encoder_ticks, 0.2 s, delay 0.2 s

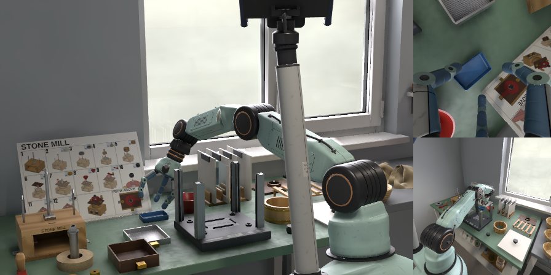R joints -8 57 43 30 65 -26, 673 214 70, 7 48 -87, 92 31 25, 81, tips 0 -49 146, 42 24 146, -42 24 146. Torso joints 231. Base. Camera -1037 1006 665, 85 -49 -20, -51 -86 -2
1960,2694,2539,2387,2788,1749,81,0,-49,146,42,24,146,-42,24,146,231,0,0,2048

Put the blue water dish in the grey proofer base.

1953,2695,2564,2392,2761,1741,81,0,-48,146,42,24,146,-42,24,146,231,0,0,2048
